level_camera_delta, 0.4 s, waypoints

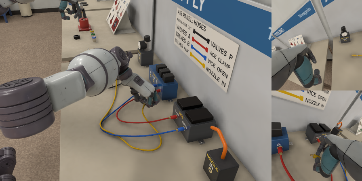R 40 614 789, 9 98 15, 83 1 -56, 0, tips 24 43 132, 28 70 135, 9 56 79. L -380 396 1335, 1 100 0, -66 0 -75, 13, tips 24 -35 133, 26 -82 135, 8 -54 93. Base. Camera 678, 0 56 83, 100 1 0

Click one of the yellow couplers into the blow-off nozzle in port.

R521501409502522504500t503509496i501491494m500500499 L500500500500500500501t500500500i500500500m499500500 B500500500
